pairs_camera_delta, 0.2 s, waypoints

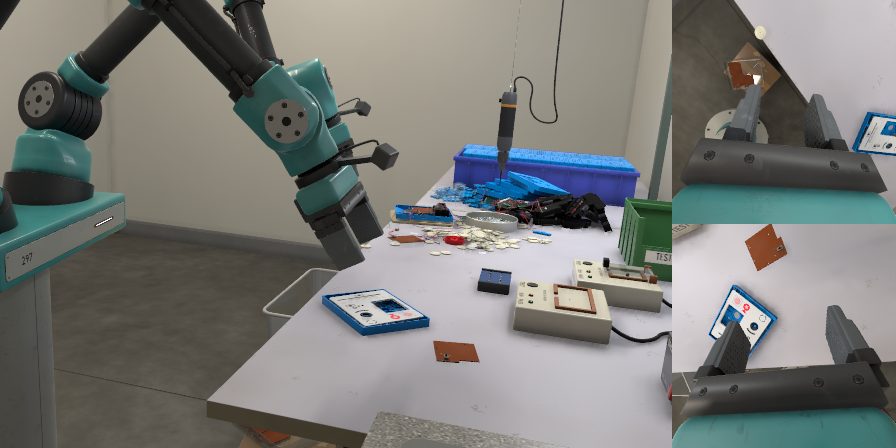R 30 27 902, 47 87 16, -32 34 -88, 84. L 12 -103 1342, 33 85 40, 44 23 -87, 48. Camera 384, 6 -97 -23

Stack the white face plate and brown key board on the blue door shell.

R: position x=+48 y=+21 z=+5 rotation rx=-2.2 ry=-5.3 rz=+0.3 | L: position x=-5 y=-12 z=+22 rotation rx=+0.1 ry=-0.1 rz=+0.1
